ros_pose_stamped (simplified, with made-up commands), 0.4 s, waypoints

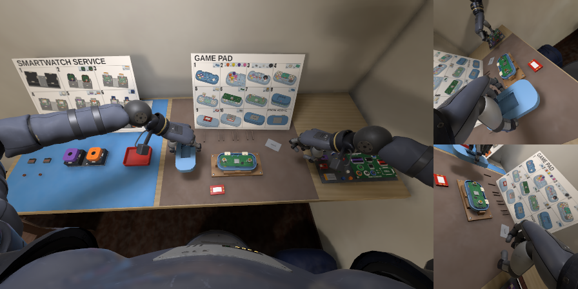R 447 -270 88, 0 0 -100, 69 72 0, 9, tips 18 30 106, 18 64 107, 7 44 74, -10 40 66, -22 39 59. L 435 138 83, 0 0 -100, -14 99 0, 44, tips 16 -6 124, 15 -85 121, 7 -45 63, -10 -43 56, -22 -42 51. Base. Head 4 58. Camera 119 5 651, 53 4 -85, 7 -100 0
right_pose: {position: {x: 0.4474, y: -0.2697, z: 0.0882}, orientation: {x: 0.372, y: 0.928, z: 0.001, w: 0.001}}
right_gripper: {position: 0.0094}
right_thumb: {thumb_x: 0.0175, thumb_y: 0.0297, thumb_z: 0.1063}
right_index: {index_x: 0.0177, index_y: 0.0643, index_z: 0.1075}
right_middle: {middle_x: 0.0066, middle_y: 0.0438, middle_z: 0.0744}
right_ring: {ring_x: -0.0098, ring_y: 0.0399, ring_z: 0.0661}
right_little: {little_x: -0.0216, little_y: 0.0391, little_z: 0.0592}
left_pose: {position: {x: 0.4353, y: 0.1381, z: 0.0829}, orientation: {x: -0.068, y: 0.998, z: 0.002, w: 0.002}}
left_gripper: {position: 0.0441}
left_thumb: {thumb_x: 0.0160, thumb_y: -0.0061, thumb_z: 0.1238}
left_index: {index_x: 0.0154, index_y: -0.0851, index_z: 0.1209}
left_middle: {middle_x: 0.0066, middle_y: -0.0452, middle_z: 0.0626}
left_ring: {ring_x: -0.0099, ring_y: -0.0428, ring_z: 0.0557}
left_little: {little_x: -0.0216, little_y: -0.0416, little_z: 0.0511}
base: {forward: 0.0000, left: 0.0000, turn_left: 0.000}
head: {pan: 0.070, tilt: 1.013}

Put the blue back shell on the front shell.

right_pose: {position: {x: 0.4472, y: -0.2698, z: 0.0882}, orientation: {x: 0.369, y: 0.929, z: 0.001, w: 0.001}}
right_gripper: {position: 0.0102}
right_thumb: {thumb_x: 0.0175, thumb_y: 0.0298, thumb_z: 0.1064}
right_index: {index_x: 0.0176, index_y: 0.0644, index_z: 0.1074}
right_middle: {middle_x: 0.0066, middle_y: 0.0439, middle_z: 0.0745}
right_ring: {ring_x: -0.0099, ring_y: 0.0398, ring_z: 0.0661}
right_little: {little_x: -0.0214, little_y: 0.0391, little_z: 0.0592}
left_pose: {position: {x: 0.4338, y: 0.0825, z: 0.0857}, orientation: {x: -0.302, y: 0.953, z: 0.003, w: -0.002}}
left_gripper: {position: 0.0283}
left_thumb: {thumb_x: 0.0176, thumb_y: -0.0277, thumb_z: 0.1225}
left_index: {index_x: 0.0172, index_y: -0.0667, index_z: 0.1181}
left_middle: {middle_x: 0.0067, middle_y: -0.0444, middle_z: 0.0631}
left_ring: {ring_x: -0.0100, ring_y: -0.0430, ring_z: 0.0554}
left_little: {little_x: -0.0210, little_y: -0.0408, little_z: 0.0518}
base: {forward: 0.0001, left: 0.0000, turn_left: 0.000}
